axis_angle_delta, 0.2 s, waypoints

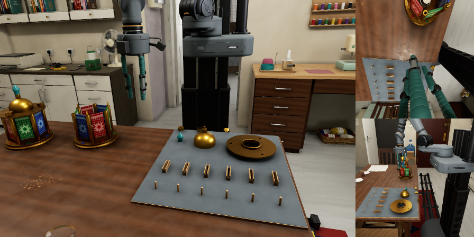R 400 -238 209, 0 -1 -100, -76 -66 0, 42. Base. Camera 1176 -21 430, -92 -10 -37, -9 100 -4

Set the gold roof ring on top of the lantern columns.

position: 0.5 10.1 -2.5; rotation: 0.06 0.01 1.00 10.8; gripper: 8.1
base: 0.0 0.0 0.0
